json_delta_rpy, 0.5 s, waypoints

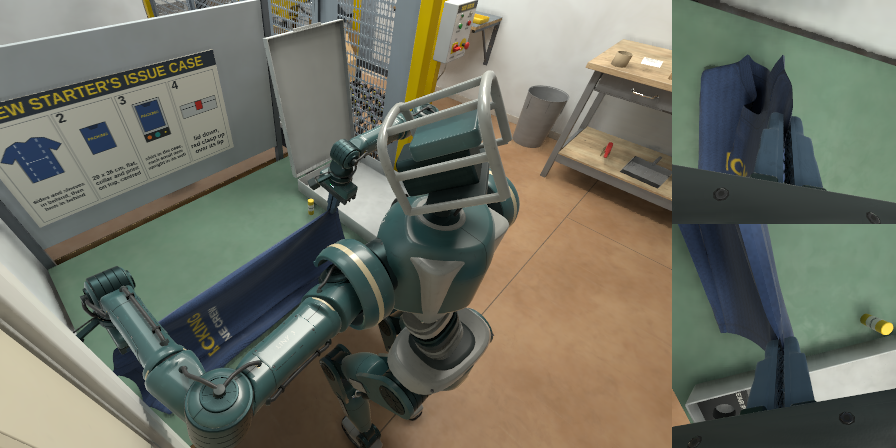R 374 17 190, 16 7 -99, 98 14 17, 3. L 285 631 192, 14 20 -97, 98 13 16, 4. Base. Camera -257 502 907, 56 -44 -70, -61 -79 2

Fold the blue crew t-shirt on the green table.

{"right": {"position": {"x": 21.2, "y": 2.9, "z": -22.4}, "rotation": {"roll": -0.2, "pitch": 1.6, "yaw": 0.0}}, "left": {"position": {"x": 20.9, "y": 2.3, "z": -22.7}, "rotation": {"roll": 0.0, "pitch": 1.3, "yaw": 0.1}, "grip": 0.03}, "base": {"forward": 0.4, "left": -0.1, "turn_left": 0.0}}
